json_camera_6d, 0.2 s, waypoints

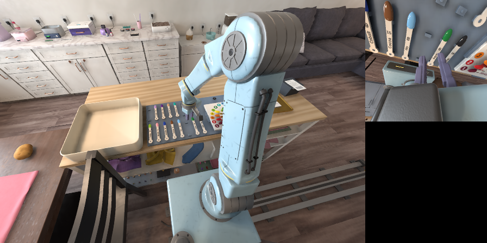R 30 -22 679, 0 63 78, 72 -55 44, 22. Camera 608, 0 -62 -78
{"arm": {"position": [0.030, -0.022, 0.679], "rotation": [-0.699, -0.555, 0.452, 0.715, -0.545, 0.437], "gripper": 0.022}}

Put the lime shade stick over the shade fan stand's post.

{"arm": {"position": [-0.022, -0.008, 0.676], "rotation": [-0.591, -0.627, 0.508, 0.807, -0.461, 0.370], "gripper": 0.022}}
